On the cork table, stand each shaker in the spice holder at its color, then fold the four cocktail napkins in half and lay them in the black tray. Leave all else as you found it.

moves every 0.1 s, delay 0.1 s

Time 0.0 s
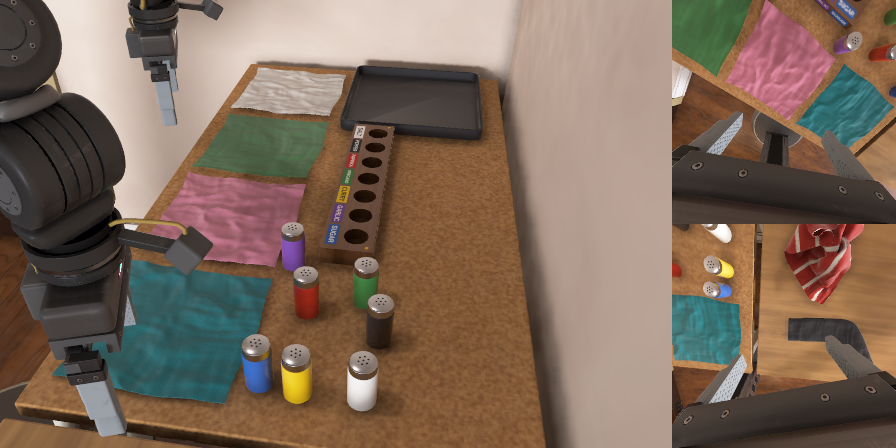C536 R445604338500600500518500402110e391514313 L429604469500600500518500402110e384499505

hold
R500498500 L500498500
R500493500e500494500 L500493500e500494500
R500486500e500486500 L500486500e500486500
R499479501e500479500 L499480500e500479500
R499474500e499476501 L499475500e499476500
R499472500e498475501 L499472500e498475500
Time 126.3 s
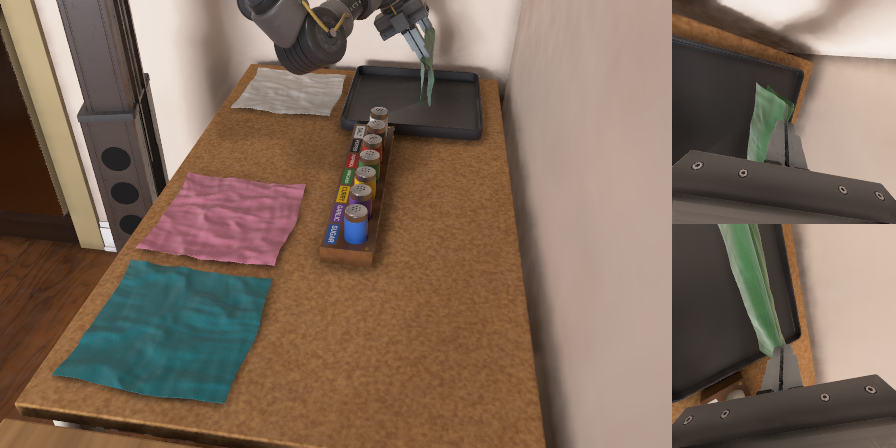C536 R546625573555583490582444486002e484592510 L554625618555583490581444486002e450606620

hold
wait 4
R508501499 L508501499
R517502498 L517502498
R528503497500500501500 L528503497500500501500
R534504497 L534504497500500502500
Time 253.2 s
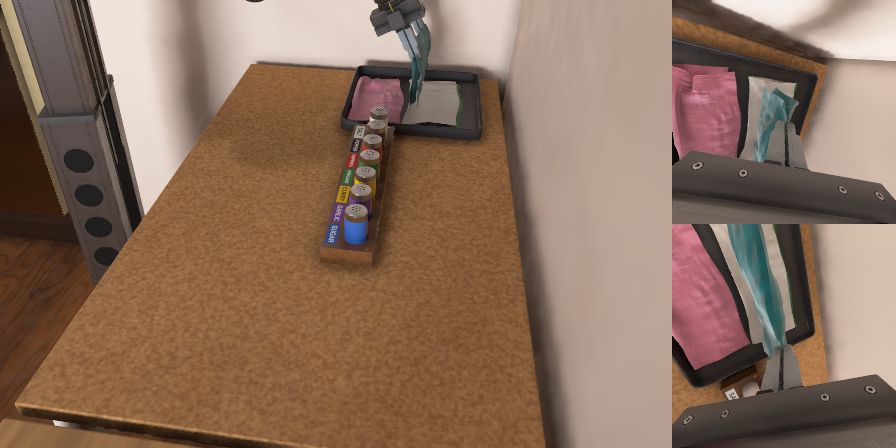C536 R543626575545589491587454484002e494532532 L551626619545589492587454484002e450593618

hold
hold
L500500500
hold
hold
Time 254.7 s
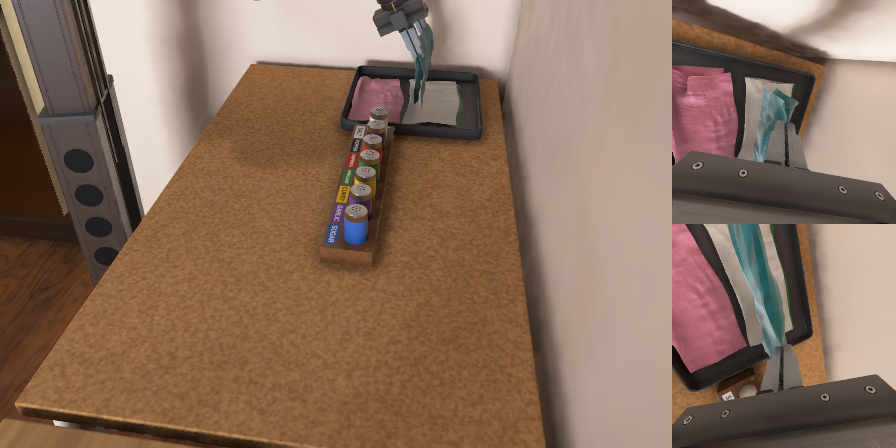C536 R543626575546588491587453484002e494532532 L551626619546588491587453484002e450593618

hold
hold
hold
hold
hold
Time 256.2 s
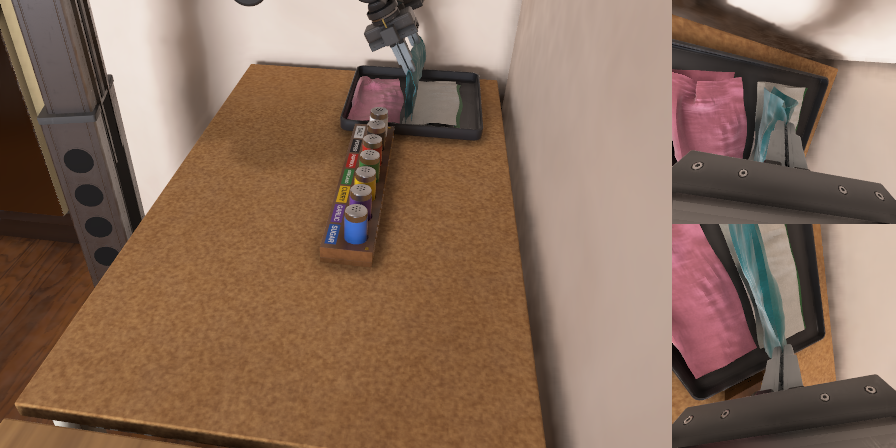C536 R538635576547588492587453484002e493539533 L546635620546588491587453484002e445597616

R487510502 L488510502
R488509502 L488510502
R487511502 L488510502
R488510502 L488510502
R488510502 L488510502
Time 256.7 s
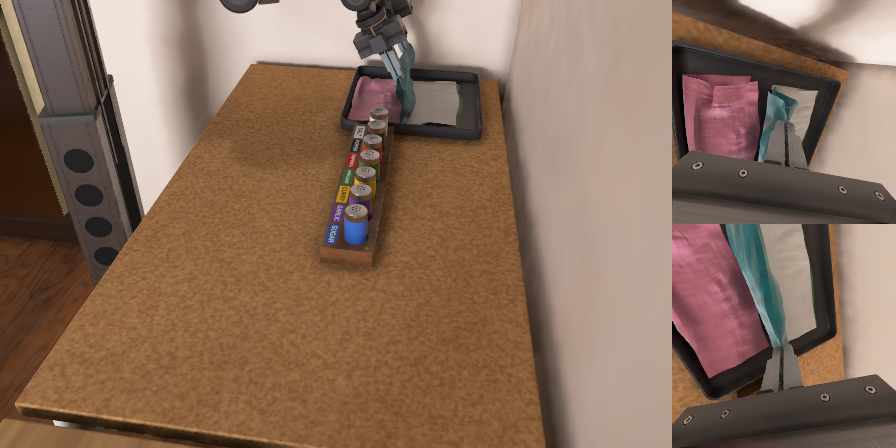C536 R532640577547588492587453484002e491544533 L540640621546588491587453484002e439601616

R488511502 L488511502e487508502
R488511502 L489511502e486509504
R489511502 L489511502500500499500e486508504
R489511502499500499500 L489511502e486507501
R489511501 L489511502500500499500e486506501
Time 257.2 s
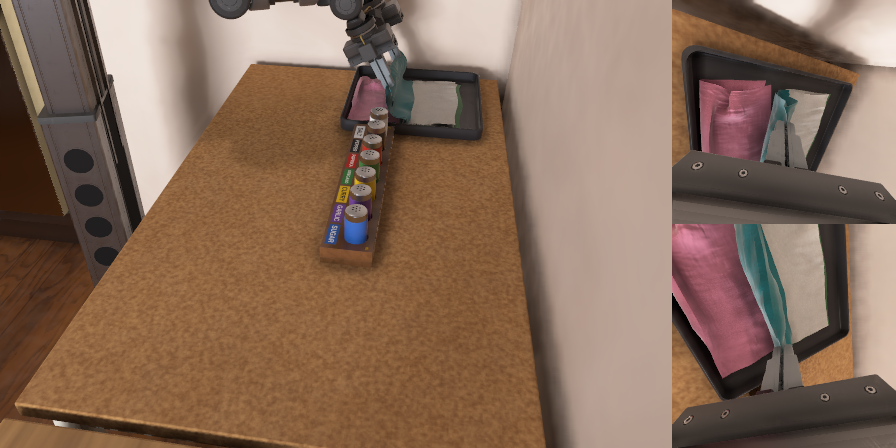C536 R527646578547588492586452484002e490548534 L535646622547588491587452484002e432604617

R489511501e495514500 L489511502500500499500e487506501
R490511502500500499500e495515498 L489511502e486506501
R490512502 L489512502500500499500e487505500
R490511502500500498500 L490511502500500498500e487504498
R489511502 L489512502e487504497
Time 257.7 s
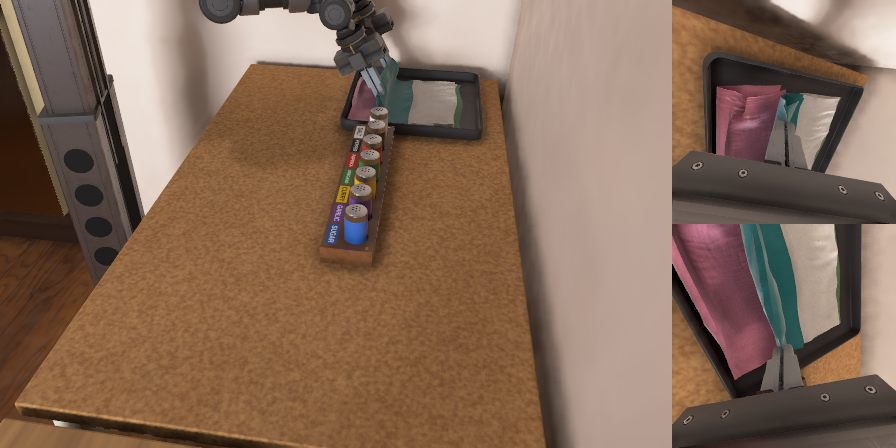C536 R522651579548587491586451484002e487554535 L530651623548587492586451484002e426607617

R489511502 L489511502e488504497
R489512502 L489512502e489504498
R490512501e493513500 L490511502e490503498
R489512502e493515499 L490512501e490503498
R489511501e493515498 L489512501e490503499
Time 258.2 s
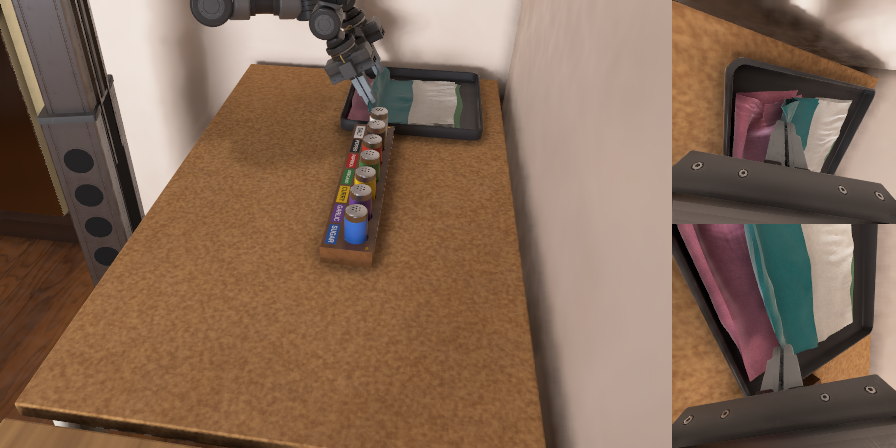C536 R517657580549587491585450484002e484560536 L525657624549587491585450484002e421608616

R491509501 L491509501e492503499
R494506500 L494506502e494502499
R498503501 L497503501e498501499
Le499500500
hold
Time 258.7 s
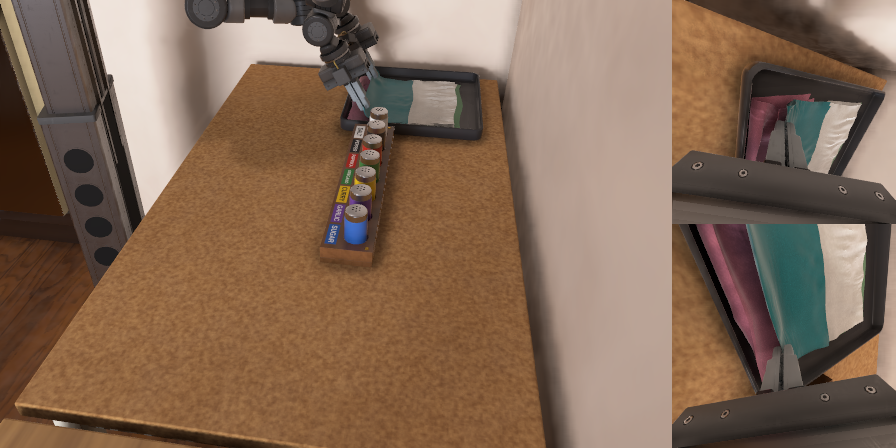C536 R514659581549587491585450484002e482562536 L522659625549587491585450484002e419609616

R499500499
hold
hold
hold
R500500500500500500514 L500500500500500500514
hold
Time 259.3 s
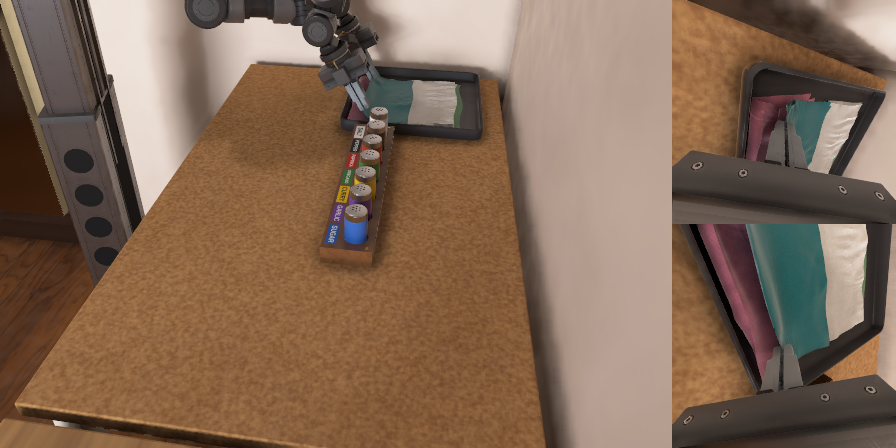C536 R514659581549587491585450484006e482562535 L522659625549587491585450484002e419609616

hold
hold
hold
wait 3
R499495500 L499494500
R497489501 L497489501499500500500e496502503
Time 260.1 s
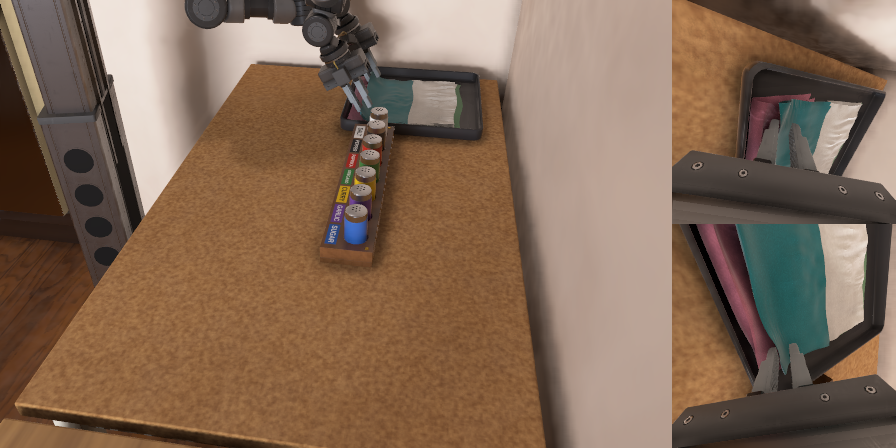C536 R514659581549587491585450484016e482562535 L522659625549587491585450484016e419609616

R494482501499500499500 L494482501e493502505
R492479502 L491480502e492502503
R490478503 L490478501
R490478502 L489479501
R489478501 L489478501e493502497
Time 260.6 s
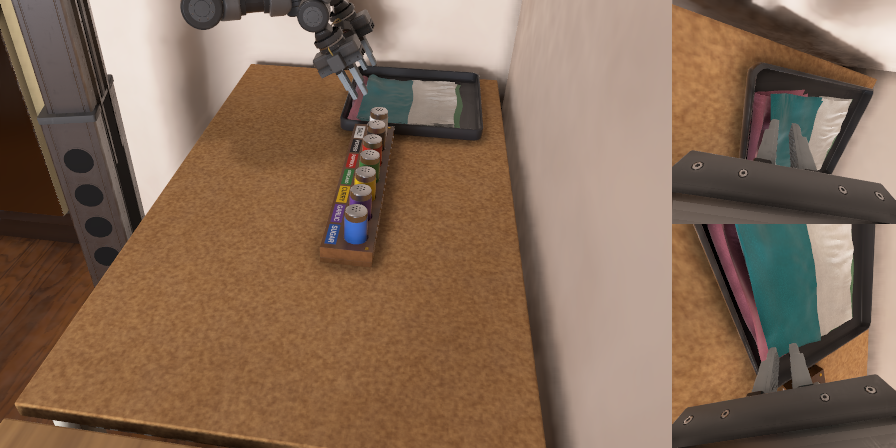C536 R510650582550586491585449485016e485558535 L518650625549587491585450484016e415610616

R490480501 L490479502e493502501
R493487501 L493486502e496502509
Le499502517
Le501502523
Le503501526
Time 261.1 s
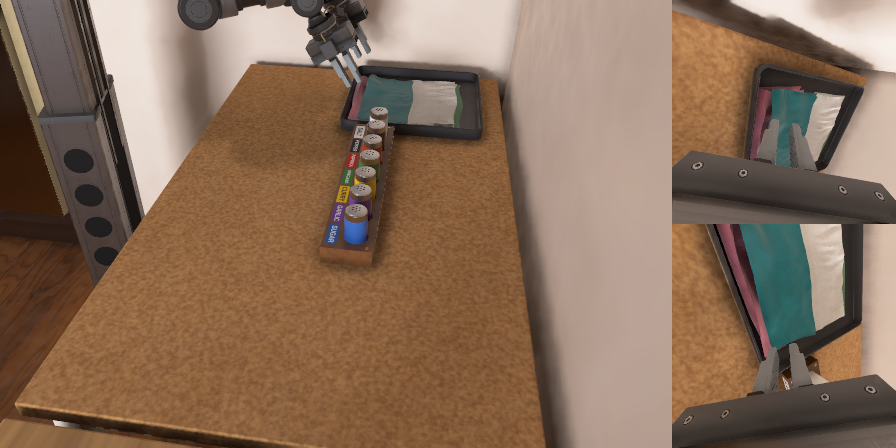C536 R507644582550586491585449484016e485556536 L515644626549587491585450484016e414611622

R500500500 Le505500527
Le506499530
Le507497533
Le509495541
Le513492557
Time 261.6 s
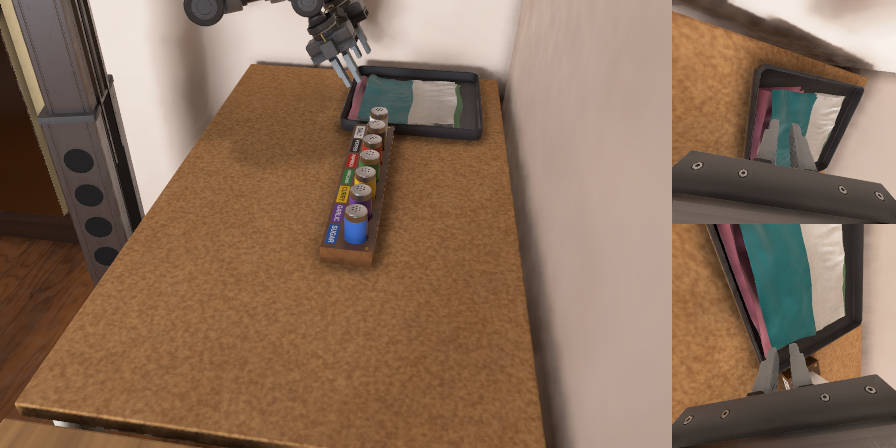C536 R507644582550586491585449485016e485556536 L515644626549587491585450484016e415611629

L501500499500500499500e512492555
R500499500500500500524 L500499500500500499524e522481594
R497494502e502493503 L494496504e521481580
R492486504e503484508 L488490505e513490526
R488480502e504478511 L488481500e508501486
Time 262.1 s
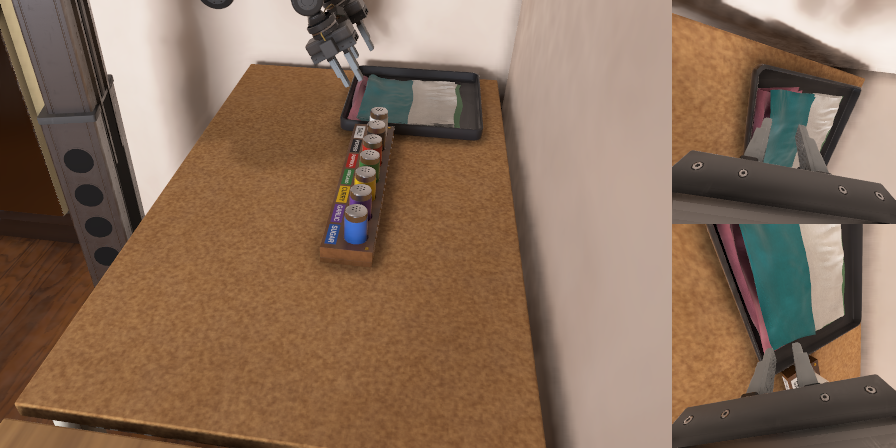C536 R506642583550586491585449485039e486554537 L514642627550586491585449485040e421606652

R487478499e503479510 L488477500e511501479
R490482499e502482509 L492481499e514495498
R493487501e501485508 L494488502e513488525
R497494502e501490505 L497496504e509487532
hold
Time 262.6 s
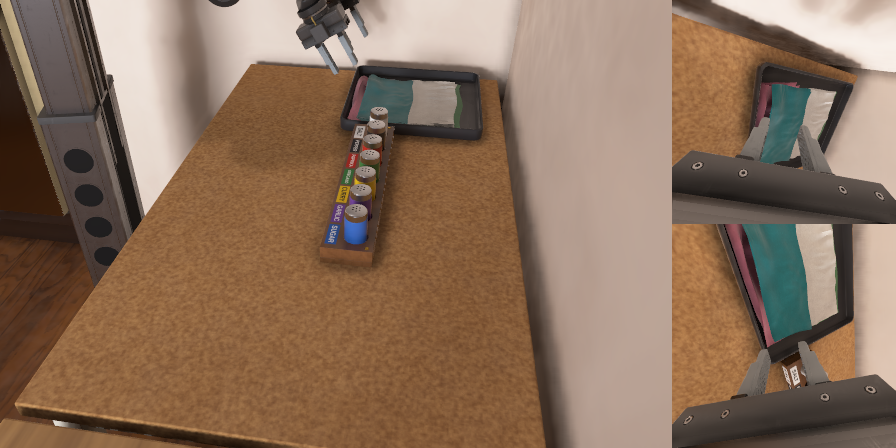C536 R502634583550586491585449485040e487546541 L510635627550586491585449484040e426604655

L499500500
hold
hold
hold
hold
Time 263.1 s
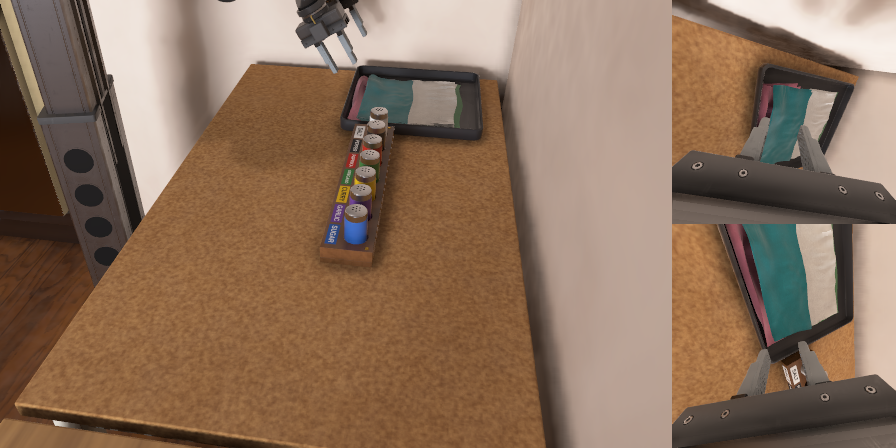C536 R502634583550586491585449484040e487546541 L510635627550586491585449484040e426603656

R500500502
hold
hold
hold
hold
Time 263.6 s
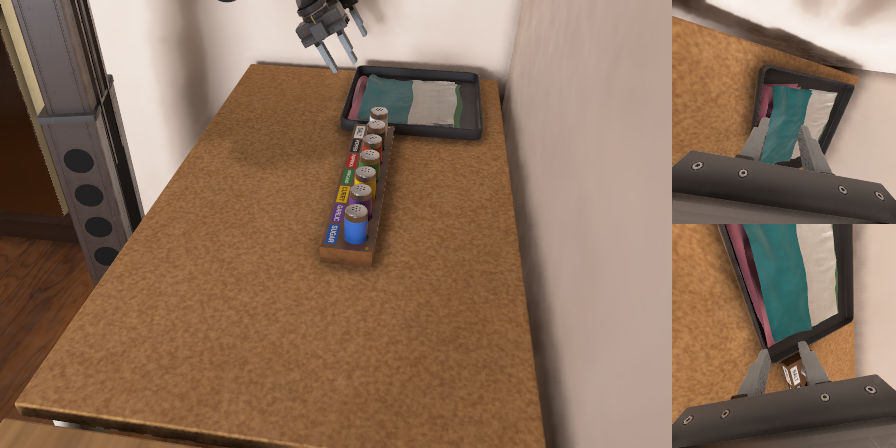C536 R502634583550586491585449485040e487546541 L510635627550586491585449484040e426603656

hold
B498500500
B487500500
B471500500
B456500499
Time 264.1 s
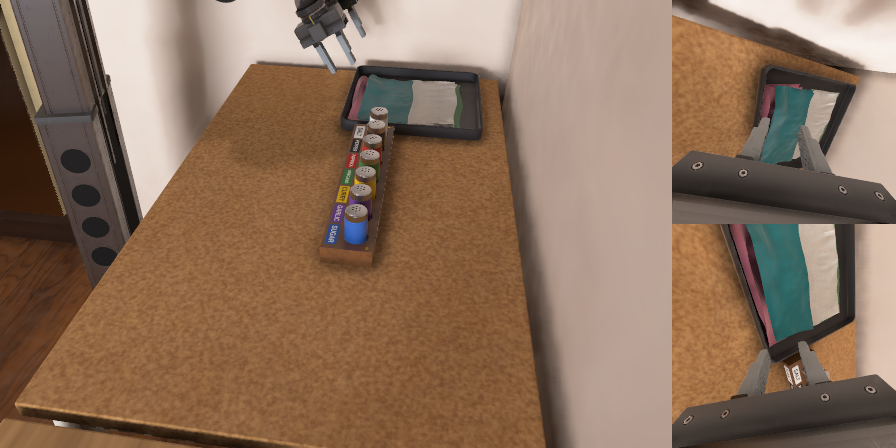C536 R498635583549587491585450485040e482546541 L507636627549587491585450484040e421603655

B448500499
B447500499
B454500500
B467500500
B485500500
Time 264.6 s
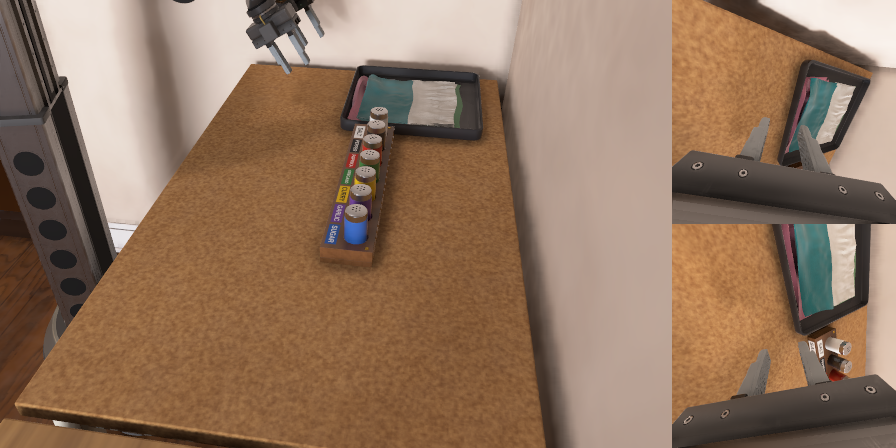C536 R472634580550586491584449484040e458546538 L480634623550586491584449484040e397603653

hold
hold
hold
hold
hold
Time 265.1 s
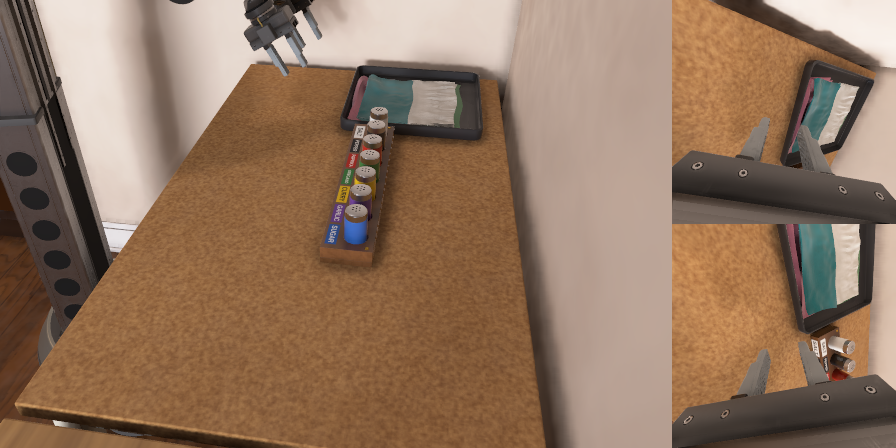C536 R473635580550586491585450484040e457546538 L481635624550586491585450484040e397603653

hold
hold
hold
hold
hold
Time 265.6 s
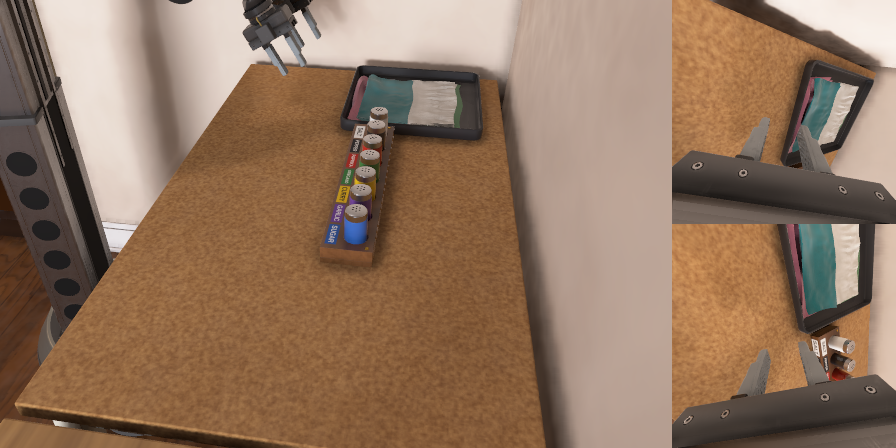C536 R473635580550586491585450484040e457546538 L481635624550586491585450484040e397603653

hold
hold
hold
hold
hold
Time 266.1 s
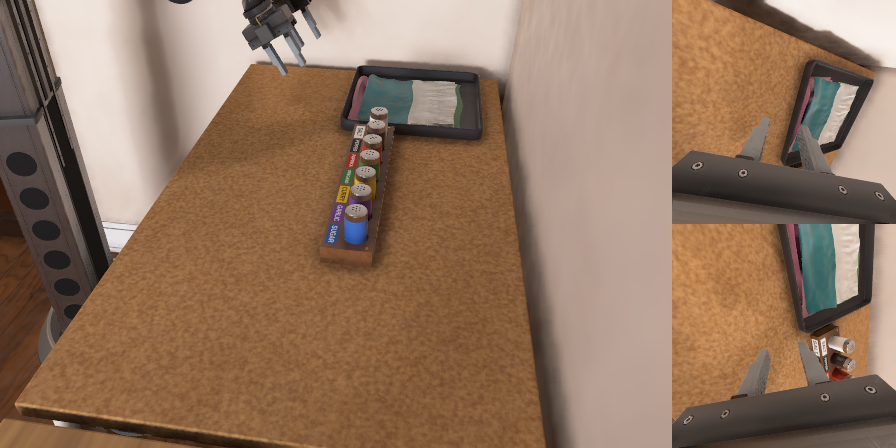C536 R473634580550586491585449484040e457546538 L481635624550586491585449484040e397603653

hold
hold
hold
hold
hold
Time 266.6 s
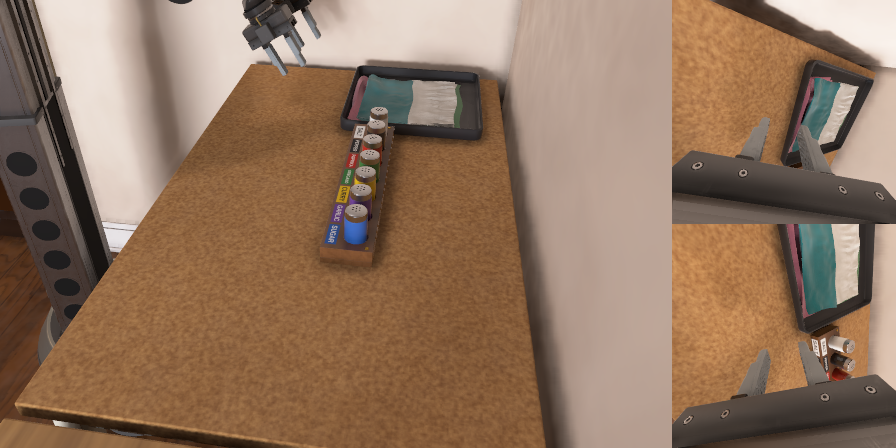C536 R472634580550586491585449484040e457546538 L481635624550586491585449484040e397603653

done
